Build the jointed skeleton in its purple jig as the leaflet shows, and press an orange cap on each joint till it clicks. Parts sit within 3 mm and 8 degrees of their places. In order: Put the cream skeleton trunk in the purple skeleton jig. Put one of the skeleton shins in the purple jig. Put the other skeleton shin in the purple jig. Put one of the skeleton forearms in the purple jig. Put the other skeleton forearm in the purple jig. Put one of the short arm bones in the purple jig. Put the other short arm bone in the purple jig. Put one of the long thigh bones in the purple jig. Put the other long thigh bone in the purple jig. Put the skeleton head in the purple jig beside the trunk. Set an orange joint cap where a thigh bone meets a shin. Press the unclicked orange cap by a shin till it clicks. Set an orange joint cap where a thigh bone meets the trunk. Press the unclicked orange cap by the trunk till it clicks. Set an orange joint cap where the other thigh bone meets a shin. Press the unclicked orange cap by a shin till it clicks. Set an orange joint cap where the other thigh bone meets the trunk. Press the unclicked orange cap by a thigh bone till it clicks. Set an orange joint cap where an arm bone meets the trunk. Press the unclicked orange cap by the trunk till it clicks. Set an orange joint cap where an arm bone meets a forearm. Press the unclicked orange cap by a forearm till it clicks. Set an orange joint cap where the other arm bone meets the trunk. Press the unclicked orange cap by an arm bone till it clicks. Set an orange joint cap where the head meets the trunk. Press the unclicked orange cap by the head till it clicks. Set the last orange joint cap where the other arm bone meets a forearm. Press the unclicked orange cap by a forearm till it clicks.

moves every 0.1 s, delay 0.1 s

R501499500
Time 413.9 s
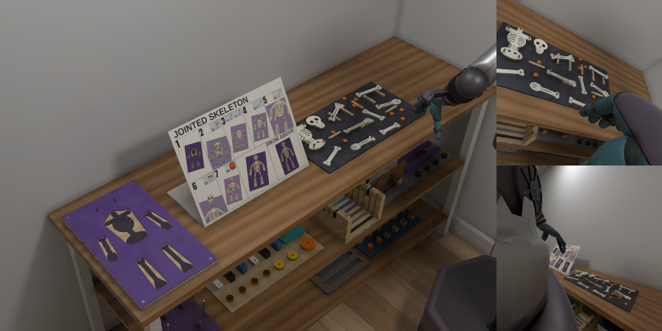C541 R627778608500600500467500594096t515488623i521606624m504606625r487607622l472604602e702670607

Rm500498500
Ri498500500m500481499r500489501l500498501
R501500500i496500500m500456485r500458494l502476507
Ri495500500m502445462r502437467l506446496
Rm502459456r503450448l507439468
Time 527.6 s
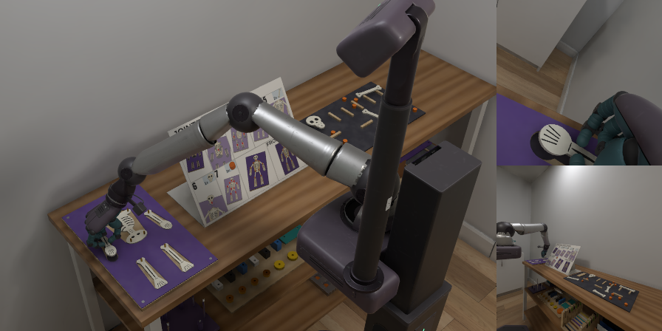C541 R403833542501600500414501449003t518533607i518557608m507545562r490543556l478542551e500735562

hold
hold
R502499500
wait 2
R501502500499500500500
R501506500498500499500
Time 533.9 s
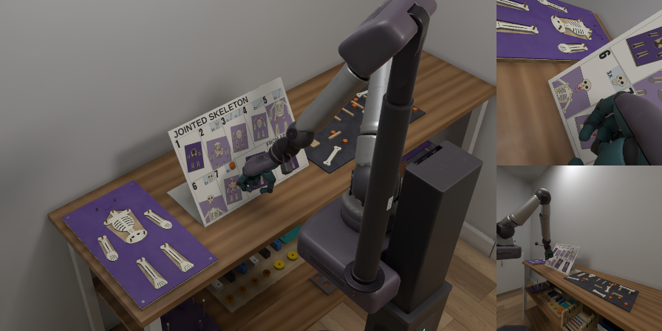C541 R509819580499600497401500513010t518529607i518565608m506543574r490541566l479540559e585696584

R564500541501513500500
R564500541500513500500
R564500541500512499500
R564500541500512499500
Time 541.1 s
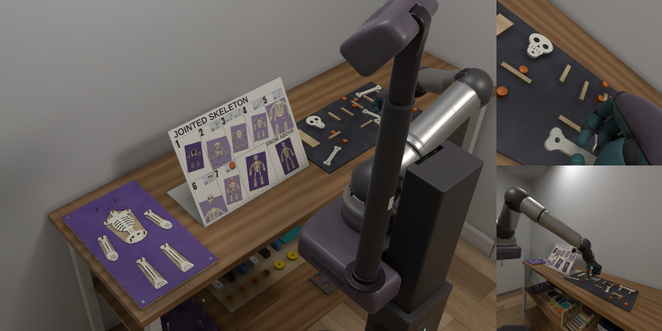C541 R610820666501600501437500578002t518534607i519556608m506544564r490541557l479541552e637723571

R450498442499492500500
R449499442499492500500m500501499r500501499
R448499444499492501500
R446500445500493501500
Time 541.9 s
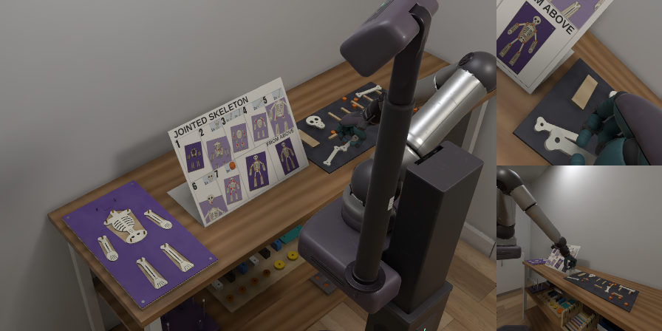C541 R577819631501600501425500566003t518534607i519556608m506546563r490543556l478542551e633706562

R441500452500492500500
R440500453499492500500
R439500453500492501500
R439499455500493501500
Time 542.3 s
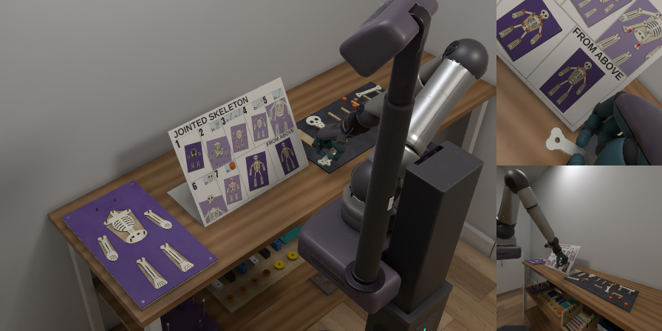C541 R558819616501600500419500559003t518534607i519556608m506546562r490543556l478542551e624699566

R438499456500493501500
R438499457500493500500
R437499457500492500500
R437500458500492500500
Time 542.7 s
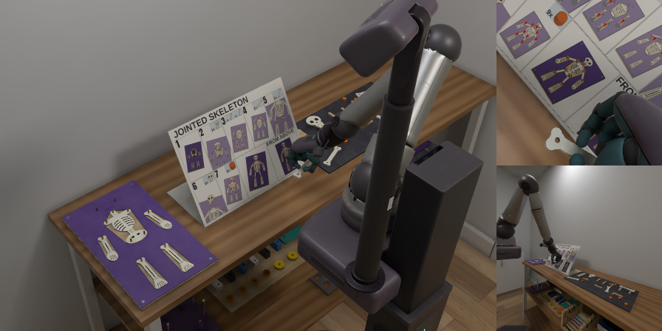C541 R538819602500600500415500553003t518534607i519556608m506546562r490543556l478542551e608694573

R437500458500492500500
R437500459500492500500
R437499458500492500500e429495505
R436499458500492500500e430497500
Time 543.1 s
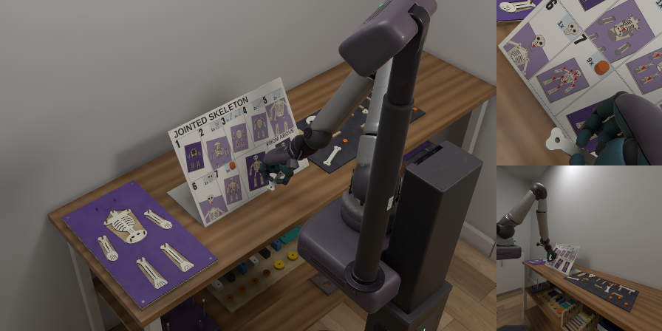C541 R518819588500600500411500545003t518534607i519556608m506546562r490543556l478542551e586690578

R437499459500493500500e430498495
R437500458500493500500e431499489
R437499458500492500500e433500484
R436499459500492501500e436502480
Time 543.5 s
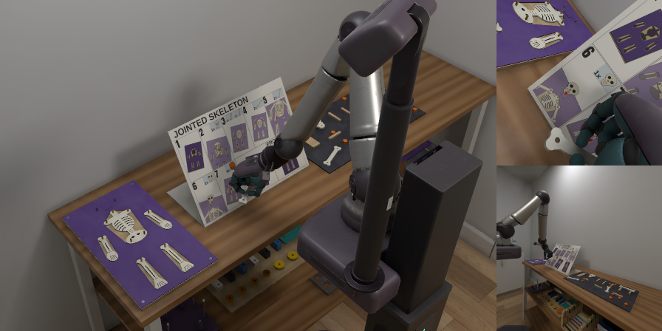C541 R497819576500600500407500537003t518534607i519556608m506546562r490543556l478542551e563689577

R435499460500492501500e439503476
R435500462500493501500e442505472
R434499463500492500500e445506469
R433499466500492500500
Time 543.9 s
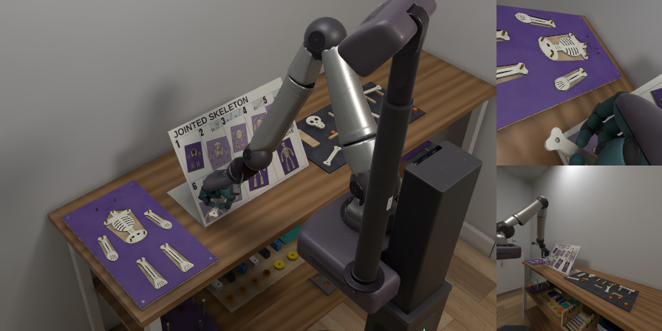C541 R476819563500600500404500529003t518534607i519556608m506546562r490543556l478542551e543690570

R432499469501492500500
R430499474501493501500
R429499478500493501500
R427498485500493501500
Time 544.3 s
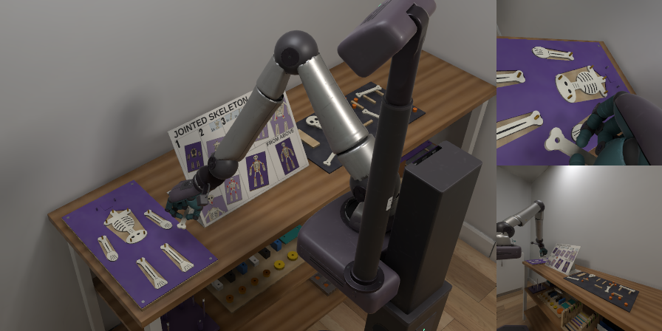C541 R454820553501600500402501521003t518534607i519556608m506546562r490543556l478542551e526692558

R427499492500492500500
R426498501501492501500
R427497509501492501500
R429499517500492501500
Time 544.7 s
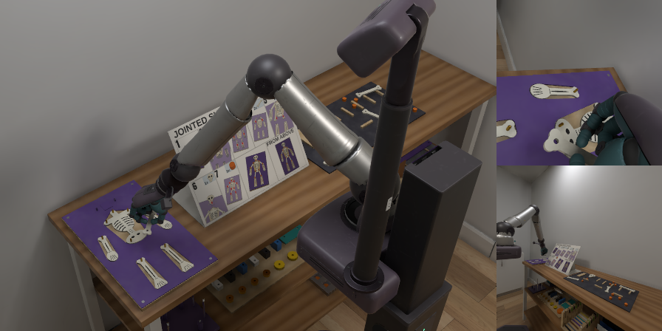C541 R430820550501600500401501513003t518534607i519556608m506546562r490543556l478542551e511698542

R431503521500493501500e462551480
R439510521500495501500t501506496e466555489
R451519517501496501500e471556496
R467525512
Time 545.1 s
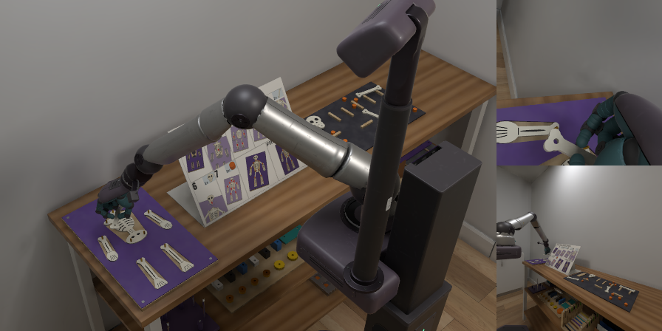C541 R407821555501600500400501505003t518534607i519556608m506546562r490543556l478542551e498713533

R482526507
R492521504
hold
hold
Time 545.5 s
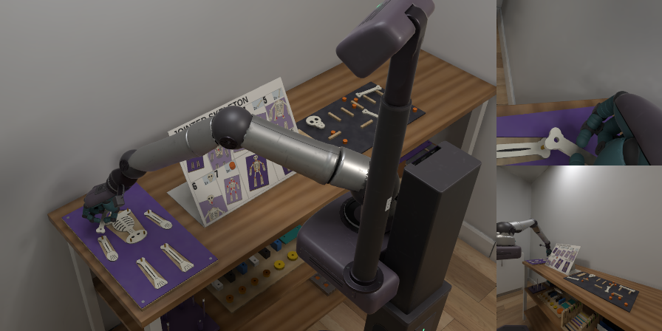C541 R398829558500600500400500503003t518534607i519557608m506546562r490543556l478542551e493726534

R501501501
hold
hold
hold
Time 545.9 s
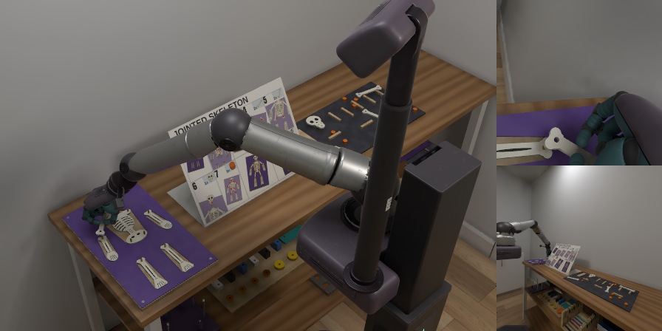C541 R398830559500600500400500503003t518534607i519557608m506546562r490543556l478542551e493727535

hold
R502499500
R503498501
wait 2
R502499500
hold
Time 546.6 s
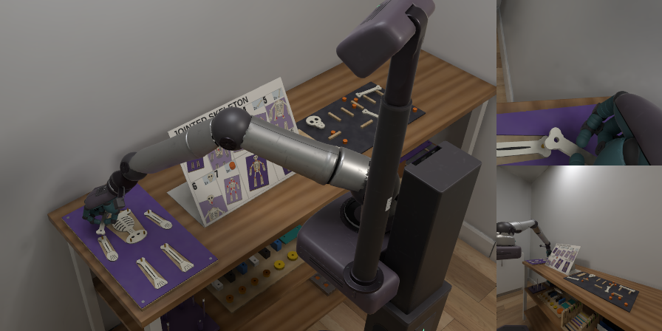C541 R398830559500600500400500503003t518534607i519557608m506546562r490543556l478542551e493727535

hold
R502500499499500499500
R502501499497500499500
R501502499495499498500
R501502500493499498500
R501503500493499497500
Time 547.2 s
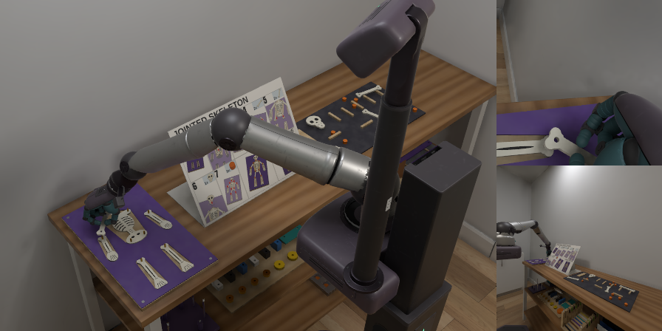C541 R398831559501600497400502503003t518534607i519557608m506546562r490543556l478542551e493728536

R502504499493499497500
R501504499494499498500
R501504500495499499500
R501505500496499499500
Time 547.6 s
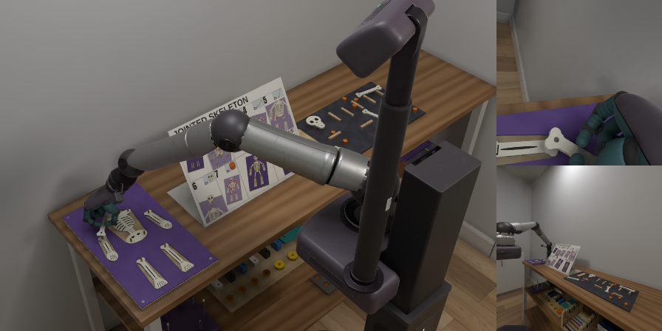C541 R398832558505599490400505501003t518534607i519557608m506546562r490543556l478542551e492731539

R502504500
hold
R501500500
R501500500
